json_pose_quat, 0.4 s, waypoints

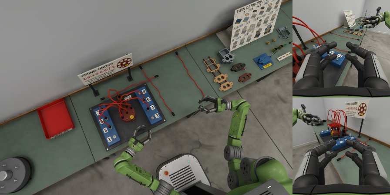R 515 -203 243, 50 85 -18, 86 -50 0, 22, tips 18 -19 146, 18 19 146, -18 19 146, -18 -19 147. L 514 196 243, 49 -85 -18, -87 -50 0, 23, tips 19 19 147, 18 -19 147, -18 -20 146, -18 19 147. Base. Camera 376 295 1354, 28 -16 -95, -42 -91 3
{"right": {"position": [0.515, -0.203, 0.243], "rotation": [0.318, -0.665, -0.384, -0.556], "gripper": 0.022, "thumb": [0.018, -0.019, 0.146], "index": [0.018, 0.019, 0.146], "middle": [-0.018, 0.019, 0.146], "ring": [-0.018, -0.019, 0.147]}, "left": {"position": [0.514, 0.196, 0.243], "rotation": [0.320, 0.666, -0.384, 0.554], "gripper": 0.023, "thumb": [0.019, 0.019, 0.147], "index": [0.018, -0.019, 0.147], "middle": [-0.018, -0.020, 0.146], "ring": [-0.018, 0.019, 0.147]}, "base": [0.000, 0.000, 0.000]}

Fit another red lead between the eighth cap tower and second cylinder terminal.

{"right": {"position": [0.515, -0.201, 0.243], "thumb": [0.018, -0.020, 0.146], "index": [0.018, 0.019, 0.147]}, "left": {"position": [0.514, 0.198, 0.243], "rotation": [0.321, 0.666, -0.383, 0.554], "index": [0.018, -0.019, 0.146], "middle": [-0.018, -0.019, 0.146]}, "base": [-0.001, -0.060, 0.025]}
